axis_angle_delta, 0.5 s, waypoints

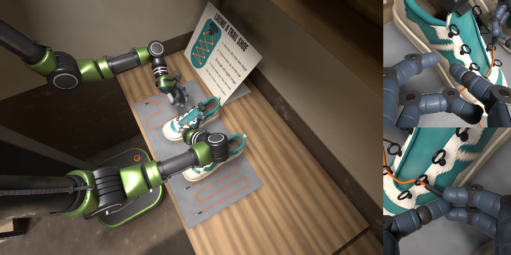R 507 -96 80, 23 51 -83, 80 -58 -14, 0, tips 0 -4 128, 12 5 130, -12 4 130. L 524 31 115, 32 -64 -70, -73 -64 24, 0, tips 0 11 145, 12 -18 146, -12 21 97. Base. Camera 356 -367 800, 19 36 -91, 88 -47 0

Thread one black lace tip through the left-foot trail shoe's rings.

right position: 0.0 -0.7 0.3; rotation: -0.65 -0.73 -0.20 2.5; gripper: 0.0; thumb: 0.0 0.2 -0.1; index: 0.0 -0.2 -0.1; middle: 0.0 -0.2 -0.1
left position: -0.1 0.2 0.3; thumb: 0.0 0.0 0.0; index: 0.0 0.0 0.0; middle: 0.0 0.0 0.0
base: 0.0 0.0 0.0
